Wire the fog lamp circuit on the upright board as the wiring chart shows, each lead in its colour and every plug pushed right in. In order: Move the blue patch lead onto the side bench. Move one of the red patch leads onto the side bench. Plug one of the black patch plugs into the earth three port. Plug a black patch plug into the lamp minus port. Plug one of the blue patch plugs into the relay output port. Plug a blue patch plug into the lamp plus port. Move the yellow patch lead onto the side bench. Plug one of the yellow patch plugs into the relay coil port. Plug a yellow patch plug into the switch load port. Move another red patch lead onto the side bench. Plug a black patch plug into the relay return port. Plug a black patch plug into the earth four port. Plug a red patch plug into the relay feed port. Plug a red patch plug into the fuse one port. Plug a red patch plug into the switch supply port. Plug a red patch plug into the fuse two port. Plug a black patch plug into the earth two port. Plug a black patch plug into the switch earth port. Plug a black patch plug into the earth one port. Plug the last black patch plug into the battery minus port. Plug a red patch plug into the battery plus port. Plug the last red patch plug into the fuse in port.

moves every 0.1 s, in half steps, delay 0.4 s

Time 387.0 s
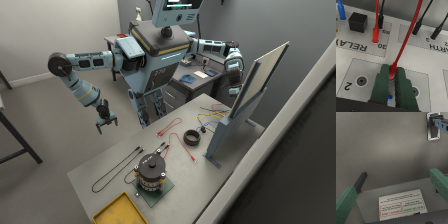C541 R417712434500600501572500570110e383589426 L635647443538584461572500570011e629589540

L484470514499502496500
L473458526497508497504
L464470537497520499500
L461486541499528498500
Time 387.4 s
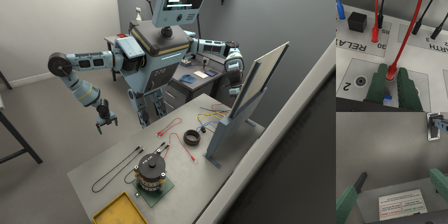C541 R417712434500600501572500570110e383589426 L635647443538584461572500570018e629589540

L464498537500530500500
L474500528498530501500e500498549
L486502515497528499500
L495500504499522498500
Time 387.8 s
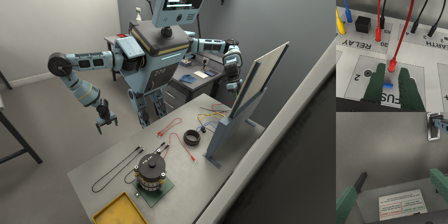C541 R417712434500600501572500570110e383589426 L630640448537583457577499564022e630587547

hold
hold
hold
hold
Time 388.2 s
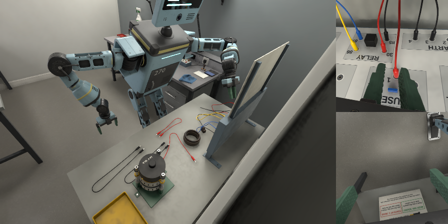C541 R417712434500600501572500570110e383589426 L624640455527582449589499546022e630587557

B500498500
B500493500
B500486500
B500480500
B500475500
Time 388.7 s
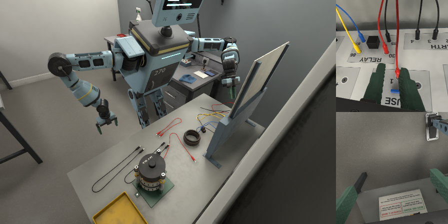C541 R417712434500600501572500570110e383589425 L624640455525582448591499542022e630587558

B500471500
B499468499
B499466499
B499465500
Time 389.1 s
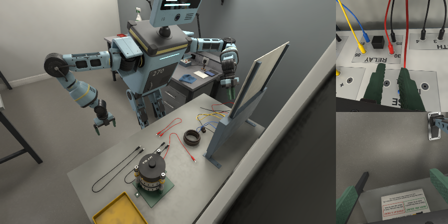C541 R413712431500600501572500570110e380589422 L621640451524582448591499542022e626587554

B500465500
B500467500
B500470500
B499473500
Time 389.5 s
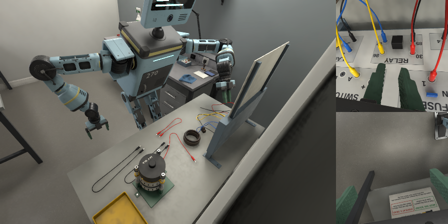C541 R403712421500600501572500570110e370589413 L610640441524582448591499542022e616587544

R501500502 B499478500
L501500502 B500483500
B500489500
hold
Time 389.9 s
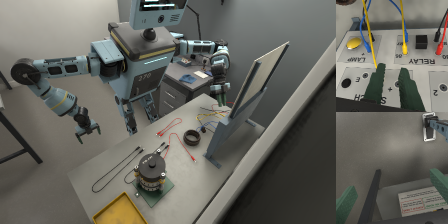C541 R392712411500600501572500570110e359589403 L600640431525582448591499542022e606587534

hold
hold
hold
hold
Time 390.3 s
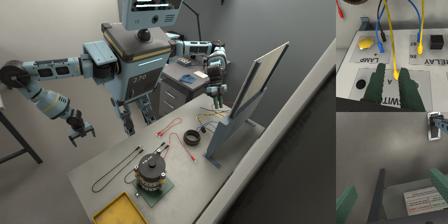C541 R387713406500600501572500570110e353589397 L594640426525582448591499542022e600587529

L467510477500510500500
L436522454500520500500
L417530442500524500500
L413532437500526500500e495512423
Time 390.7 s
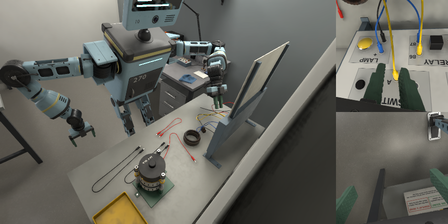C541 R387712406500600501572500570110e353589397 L594640426524582448591499542022e600587529

L414538438500526500500e490512421
L417546442500526500500e486520422
L418552443500524500500e483528425
L420556445500524500500e476532424
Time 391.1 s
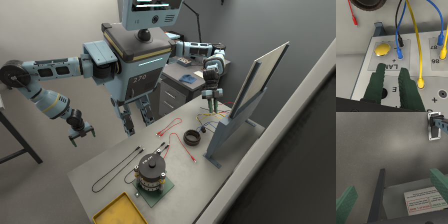C541 R387712406500600501572500570110e353589397 L583644418518582446595499531022e600589520

L419554443500524500500e472532425
L419554443501524502500e467534427
L420556445501524502500e463536428
L422552444500524500500e457534430
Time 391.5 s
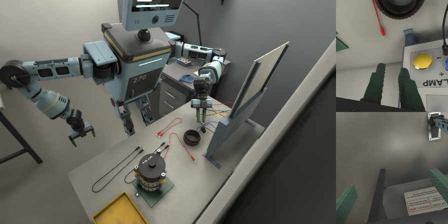C541 R387712406500600501572500570110e353589397 L564654405508582444599499512022e597594502

L420556445500524500500e454536431
L420552445498524501500e448532433
L420556445500524500500
L422554444499524498500
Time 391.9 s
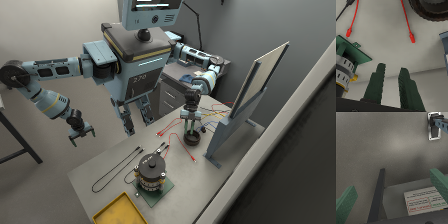C541 R387712406500600501572500570110e353589397 L547665392497583444600500494022e590601486

L427554447500522500500
L435554452500520500500
L456554469500514500500
L476550485e465528482
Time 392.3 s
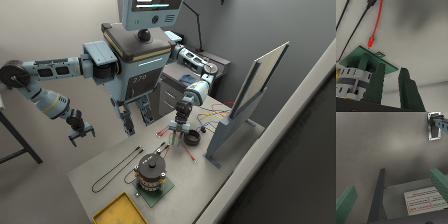C541 R387712406500600501572500570110e353589397 L529678380486583446597500475022e578608471

L494530494498502501500e483514493
L499510498
hold
hold
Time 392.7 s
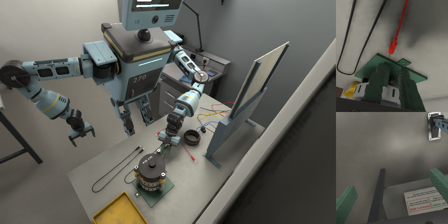C541 R387712406500600501572500570110e353589397 L515690370478583449592500461022e564617461

hold
hold
hold
L501500502
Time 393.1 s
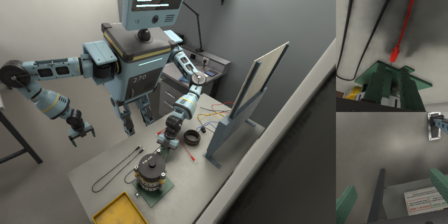C541 R387712406500600501572500570110e353589397 L514694370478583448592500460022e562618460

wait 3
L501508504502502499500
L502518506
L501526504
L501528502
L500524500
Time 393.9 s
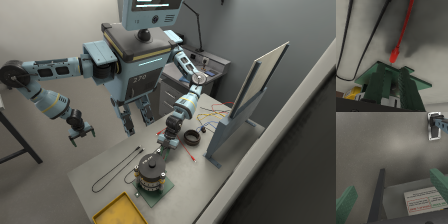C541 R387712406500600501572500570110e353589397 L514694370478583448592500460022e562618460

L500518500
L502510499
hold
hold
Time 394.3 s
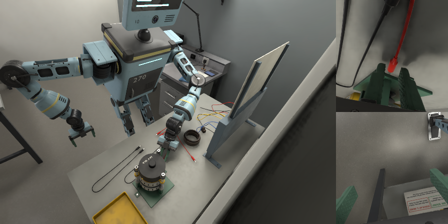C541 R387712406500600501572500570110e353589397 L515699371477583449591500460022e561621461

L500502500500500500479
hold
hold
hold
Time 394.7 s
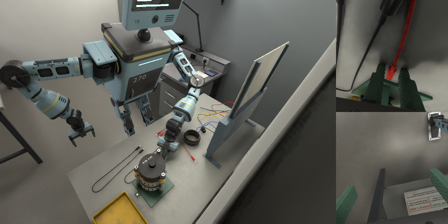C541 R387712406500600501572500570110e353589397 L515701371477583449591500460021e560623461

hold
hold
L506466504500498500500
L514430510500494500500e539454508
L530414521500488500500e553442518
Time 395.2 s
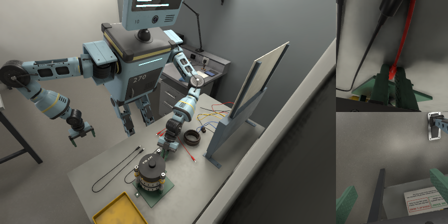C541 R387712406500600501572500570110e353589397 L515701371477583449591500460011e561623461

L544418536502482499500e560446533
L556422542501478502500e563452542
L564428546501476502500
L570440552500472500500
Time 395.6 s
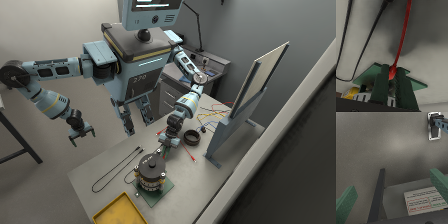C541 R387712406500600501572500570110e353589397 L517691372480583448593500463011e565618462

L576446555500470500500
L579452558503470501500e548468562
L579452558503468501500e545466563
L579454558500468500500e541468566
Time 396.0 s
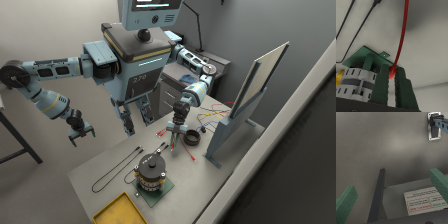C541 R387712406500600501572500570110e353589397 L530675382489583445598500479011e578608471

L579456558500468500500
L581452557500468500500
L581452557502468499500
L581454557502468499500e522468566
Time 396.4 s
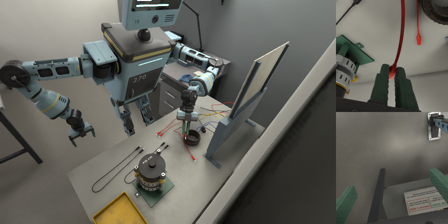C541 R387712406500600501572500570110e353589397 L547664394501583444600500503011e589601484

L581456557500468500500e519470568
L583462558500468500500e515478569
L584472562500466500500e510484568
L587478563500464500500e508488567
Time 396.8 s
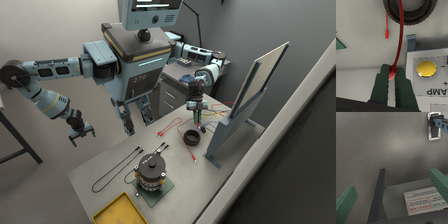C541 R387712406500600501572500570110e353589397 L564654407515583446596500527011e596596499

L588482561500464500500e505492564
L588486553503468501500e503496552
L585486539502472499500e501494540
L569494510500482500500e500498513
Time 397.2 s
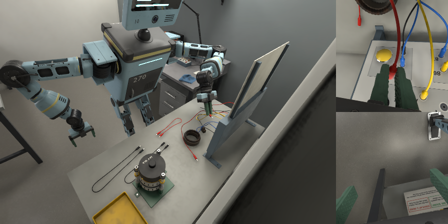C541 R387712406500600501572500570110e353589397 L582646420528583451587500550011e599590515

L550492485499492498500
L524500483
hold
L500500500
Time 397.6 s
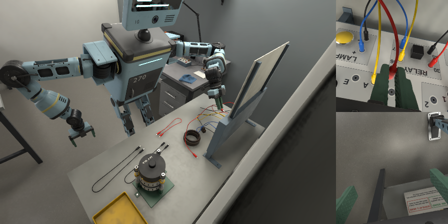C541 R387712406500600501572500570110e353589397 L601643430538583459573500568011e600589526

hold
hold
hold
L499502498
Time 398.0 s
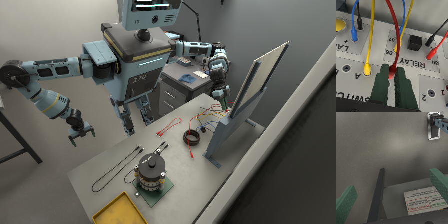C541 R387712406500600501572500570110e353589397 L605643428539583460572499570011e600589525

hold
hold
hold
L511498488
L520496478
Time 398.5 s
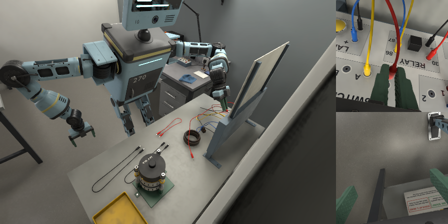C541 R387712406500600501572500570110e353589397 L605643428539583460572500569011e600589525

L518496479
L513498487
L509498490
L510498492
L506500494
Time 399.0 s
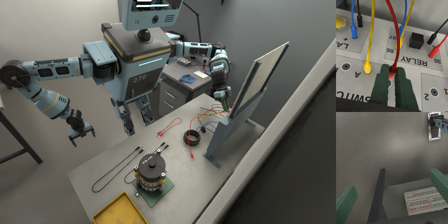C541 R387712406500600501572500570110e353589397 L607643425539583460572499569011e600589523

hold
hold
L507500496
L508500493
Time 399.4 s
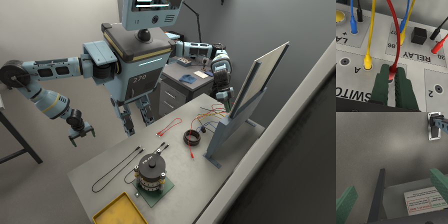C541 R387712406500600501572500570110e353589397 L610642423539583460572500569011e600589521

hold
L503500497
hold
hold
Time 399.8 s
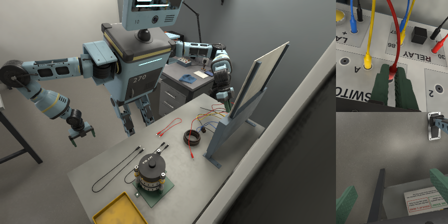C541 R387712406500600501572500570110e353589397 L610642423539583460572500569011e600589521

L509500490
L516500484
L521500480
L524500477
L520500483
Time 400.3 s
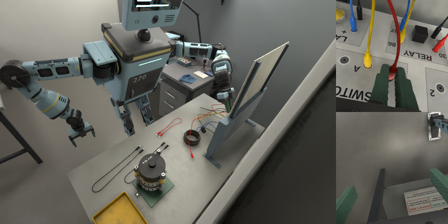C541 R387712406500600501572500570110e353589397 L610642422539583460572499569011e600589520

L520500483494498496500
L513500489
L507500496e500496506
hold
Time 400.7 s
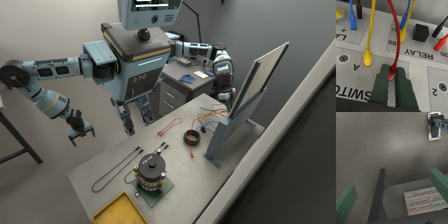C541 R386712406500600500572500570110e353589397 L612642421537585462572499569011e600589518

hold
hold
R501498497 L502500499500500500500
hold
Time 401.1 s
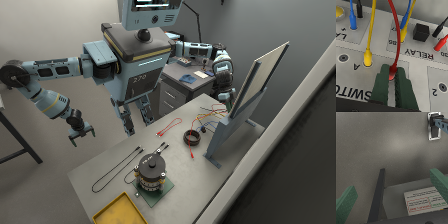C541 R387712406500600501572500570110e353589397 L612642421538584461572500570011e600589519

hold
hold
L500500500
hold
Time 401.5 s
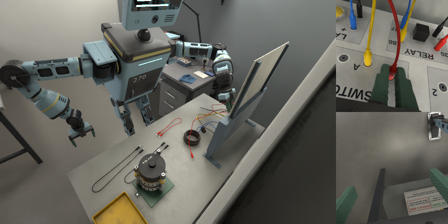C541 R387712406500600501572500570110e353589397 L612642421538584461572500570011e600589519

hold
hold
L500500500500500500510
L500500500500500500507
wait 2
L494494502
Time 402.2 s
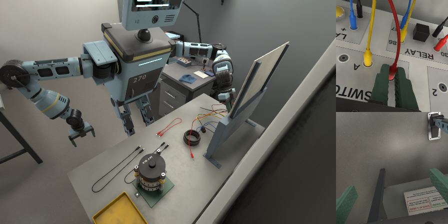C541 R387712406500600501572500570110e353589397 L612642421538584461572500570011e600589519

L478476510497502499500
L456464515498508501505
L429482507503514501500
L409508493505520503500
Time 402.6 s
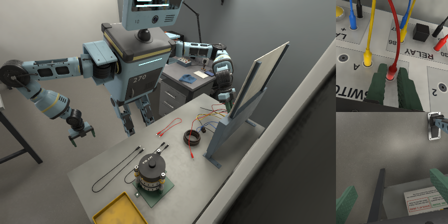C541 R387712406500600501572500570110e353589397 L612642421538584461572500570018e600589519

L404522473506526504500e497498465
L411528461506528504500
L419536449505528503500
L429550446505526503500
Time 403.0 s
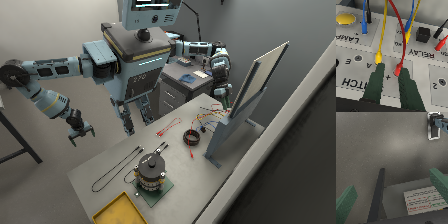C541 R387712406500600501572500570110e353589397 L602637423536584459575500566023e600587521

L442560448503524503500
L449574454503520503500e485532442
L454578457503518503500e483534444
L457578455503518501500e480538446
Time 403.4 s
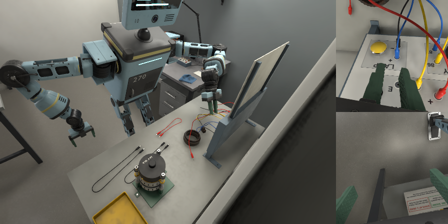C541 R387712406500600501572500570110e353589397 L583644415525586456587499549023e599588510

L464576449504520501500
L472576442504518501500
L479576437503518501500
L483574438503516501500
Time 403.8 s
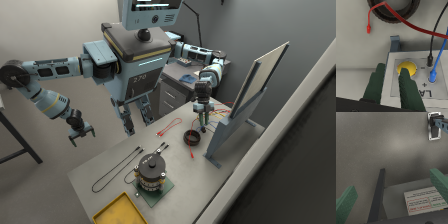C541 R387712406500600501572500570110e353589397 L571659404516588455594500535023e595595497

L485572444503514501500
L488568451502514499500e459536455
L494560468e468530469
L497546484500504500500e480524484
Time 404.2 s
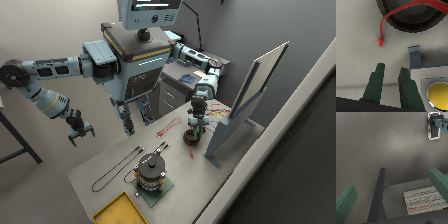C541 R387712406500600501572500570110e353589397 L564676392509590456598500521023e589605485

L499526496
L502506499
hold
hold
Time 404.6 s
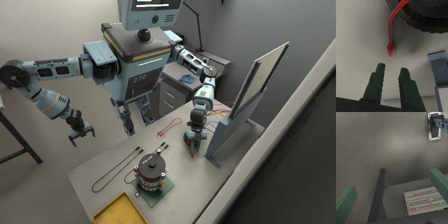C541 R387712406500600501572500570110e353589397 L562690382505590458599500512023e580613475

L498502501504492501500
L495504504509486501500
L493504504511484502500
L495504504511484502500
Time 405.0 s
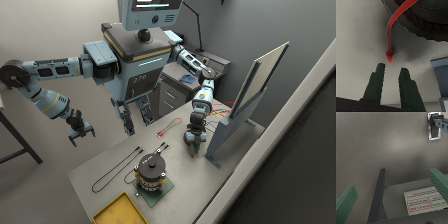C541 R387712406500600501572500570110e353589397 L561693381504591458599500511023e579615474

L494506502511484502500
L495508504511484502500
L498516501
L500522500
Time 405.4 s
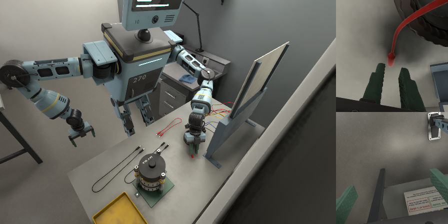C541 R387712406500600501572500570110e353589397 L561694382507593464598501521023e577615472

L500520500
L500512500
hold
hold
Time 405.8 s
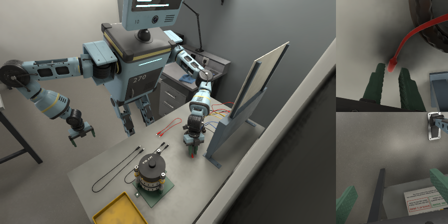C541 R387712406500600501572500570110e353589397 L560697383509595471596500529023e574616469

L500500500500500500478
hold
hold
hold
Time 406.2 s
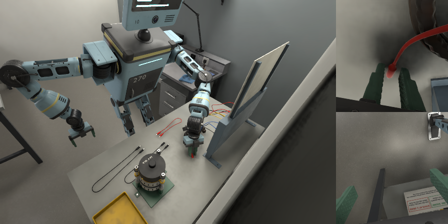C541 R387712406500600501572500570110e353589397 L560699383509595470596500529023e573618469

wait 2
L503462508500498500500
L505426520500496500500e537450521
L513412540497494499500e553440539
L519418561496492499500e560446558
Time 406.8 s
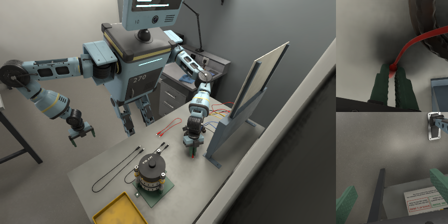C541 R387712406500600501572500570110e353589397 L560699383509595471596500529011e573618469

L523418568496490499500e558448567
L525416568496490499500e552448567
L532418563495490497500e544452567
L542414555495490497500e538452568
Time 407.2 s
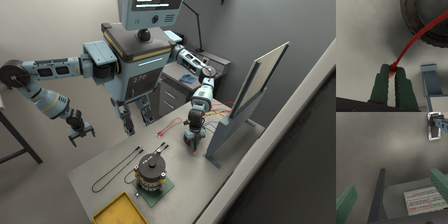C541 R387712406500600501572500570110e353589397 L561687387510595470595500532011e580610473

L547412552495488497500e531452566
L548416549495488497500e525456568
R500500500 L553416550495488497500e521458569
L558424552495488497500e519464574
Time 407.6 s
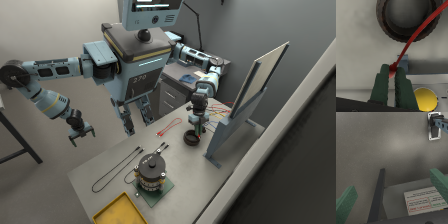C541 R387712406500600501572500570110e353589397 L567669401514593466592500539011e591599488

L565446562494486496500e517480583
L574462568492484494500e514490590
L578486575492482494500e509500596
L582494574492482494500e503504596
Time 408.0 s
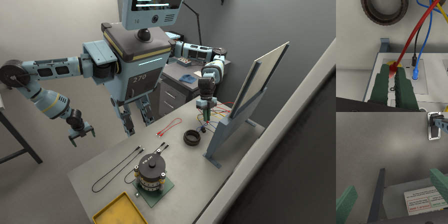C541 R387712406500600501572500569110e353589397 L578650412519591463589500546011e597589503

L583500576492482494500e497510592
L580500574491482492500e492510589
L582502567493484492500e490512582
L579502553494486494500e489510561
